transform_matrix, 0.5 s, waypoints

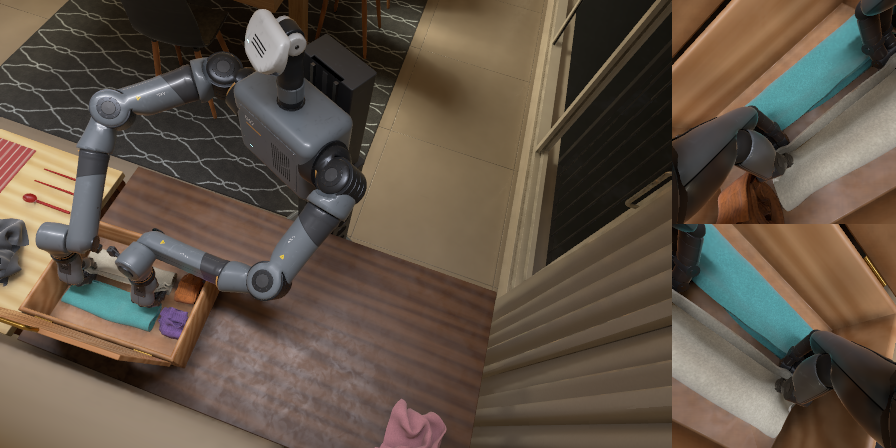R 662 -214 841, -36 -30 -88, 78 42 -46, 2, tips 17 41 122, 25 60 125, 6 58 125, -13 54 121. L 562 -45 838, -41 -22 -88, -78 -41 47, 1, tips 18 -42 122, 25 -60 125, 6 -59 125, -13 -54 121. Base. Camera 517 549 2074, -36 -27 -89, -71 70 8
right matrix: -0.508 0.782 -0.360 0.662 0.857 0.419 -0.300 -0.214 -0.084 -0.461 -0.883 0.841; gripper: 0.002; thumb: 0.017 0.041 0.122; index: 0.025 0.060 0.125; middle: 0.006 0.058 0.125; ring: -0.013 0.054 0.121
left matrix: 0.471 -0.781 -0.410 0.562 -0.882 -0.414 -0.223 -0.045 0.004 0.467 -0.884 0.838; gripper: 0.001; thumb: 0.018 -0.042 0.122; index: 0.025 -0.060 0.125; middle: 0.006 -0.059 0.125; ring: -0.013 -0.054 0.121
base: 0.000 0.000 0.000

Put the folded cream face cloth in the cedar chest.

right matrix: -0.509 0.784 -0.356 0.659 0.856 0.418 -0.303 -0.218 -0.089 -0.459 -0.884 0.845; gripper: 0.020; thumb: 0.016 0.027 0.124; index: 0.025 0.065 0.125; middle: 0.006 0.066 0.125; ring: -0.014 0.065 0.121
left matrix: 0.470 -0.781 -0.411 0.559 -0.883 -0.414 -0.222 -0.045 0.003 0.468 -0.884 0.842; gripper: 0.021; thumb: 0.016 -0.026 0.124; index: 0.025 -0.065 0.125; middle: 0.006 -0.065 0.125; ring: -0.014 -0.065 0.121
